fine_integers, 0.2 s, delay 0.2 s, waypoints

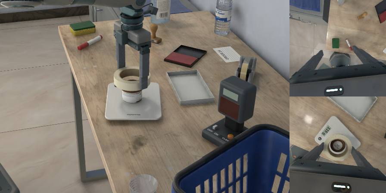R 528 -609 98, 0 0 -100, 0 -100 0, 109. L 706 -37 288, 0 0 -100, 0 -100 0, 128. Camera -184 -1673 796, 50 70 -51, 82 -58 0
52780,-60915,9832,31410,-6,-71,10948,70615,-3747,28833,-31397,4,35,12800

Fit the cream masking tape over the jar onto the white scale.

52811,-60845,9475,31429,3,-18,10163,70631,-3734,28829,-31408,1,16,12800
